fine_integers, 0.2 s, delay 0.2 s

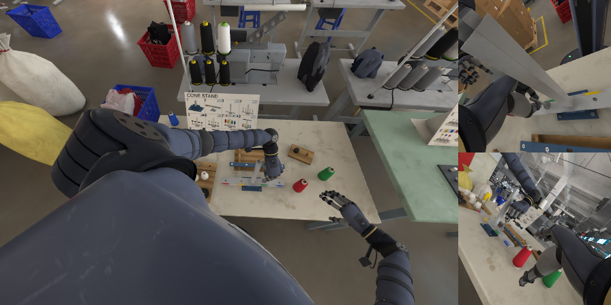R 493 -154 167, 12 59 -80, 20 77 60, 96, tips 15 -12 123, 21 106 124, 4 106 125, -13 107 122, -28 104 102. L 443 122 125, 0 0 -100, 50 87 0, 0, tips 15 -38 124, 16 -56 125, 7 -45 63, -10 -43 56, -22 -42 51. Base. Head 44 60. Camera 98 46 889, 36 35 -87, 70 -72 0
49265,-15373,16711,3577,29145,9762,9600,1497,-1204,12306,2111,10566,12423,396,10635,12532,-1254,10671,12162,-2814,10438,10222,44343,12186,12508,-8096,-30342,-38,0,1507,-3790,12395,1610,-5593,12503,655,-4495,6288,-1042,-4294,5572,-2214,-4216,5072,0,0,0,7688,10483

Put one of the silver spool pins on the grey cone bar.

49258,-15361,16715,3577,29145,9761,9600,1492,-1200,12307,2112,10562,12425,393,10631,12533,-1256,10666,12164,-2815,10434,10224,44363,12232,11231,-8098,-30347,-35,11,1615,-4646,12118,1692,-4906,12290,651,-4498,6294,-1017,-4237,5600,-2173,-4215,5061,11,1,-1,7667,10474
